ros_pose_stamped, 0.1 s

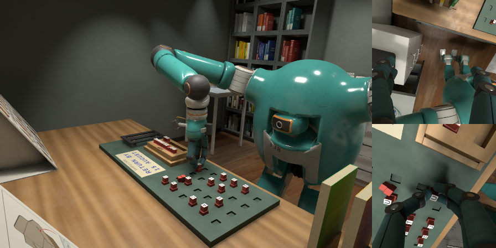R 435 -184 45, -6 1 -100, -97 -22 6, 4, tips 0 -12 145, 12 7 145, -12 12 147. L 329 277 322, 0 -1 -100, -1 -100 1, 126, tips 0 75 145, 12 -74 147, -12 -74 147. Base. Camera 1002 219 376, -75 -60 -29, -63 77 4
right_pose: {position: {x: 0.4354, y: -0.1835, z: 0.0445}, orientation: {x: 0.782, y: -0.622, z: -0.029, w: 0.014}}
right_gripper: {position: 0.0042}
right_thumb: {thumb_x: 0.0000, thumb_y: -0.0118, thumb_z: 0.1445}
right_index: {index_x: 0.0115, index_y: 0.0071, index_z: 0.1448}
right_middle: {middle_x: -0.0115, middle_y: 0.0118, middle_z: 0.1465}
left_pose: {position: {x: 0.3288, y: 0.2770, z: 0.3215}, orientation: {x: 1.000, y: -0.005, z: 0.000, w: 0.004}}
left_gripper: {position: 0.1261}
left_thumb: {thumb_x: 0.0000, thumb_y: 0.0751, thumb_z: 0.1454}
left_index: {index_x: 0.0115, index_y: -0.0740, index_z: 0.1465}
left_middle: {middle_x: -0.0115, middle_y: -0.0741, middle_z: 0.1465}
base: {forward: 0.0000, left: 0.0000, turn_left: 0.000}

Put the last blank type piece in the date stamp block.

right_pose: {position: {x: 0.4355, y: -0.1835, z: 0.0447}, orientation: {x: 0.782, y: -0.622, z: -0.030, w: 0.014}}
right_gripper: {position: 0.0000}
right_thumb: {thumb_x: 0.0000, thumb_y: -0.0098, thumb_z: 0.1440}
right_index: {index_x: 0.0115, index_y: 0.0070, index_z: 0.1448}
right_middle: {middle_x: -0.0115, middle_y: 0.0083, middle_z: 0.1455}
left_pose: {position: {x: 0.3291, y: 0.2772, z: 0.3216}, orientation: {x: 1.000, y: -0.005, z: 0.000, w: 0.004}}
base: {forward: 0.0001, left: 0.0000, turn_left: 0.000}
